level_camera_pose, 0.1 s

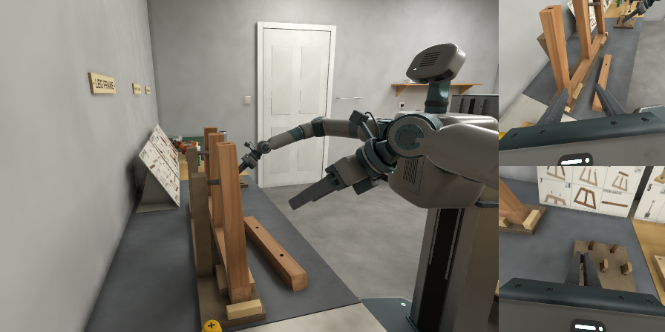R -111 457 1439, -74 64 -19, -25 0 97, 9. L 126 234 574, -56 64 52, 71 6 70, 68. Base. Camera 514, 0 26 97, 100 1 0
R472614610426564481475500597009 L531559394444564552571506570068 B500500500

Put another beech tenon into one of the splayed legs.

R473602604426564481475500597000 L532559393
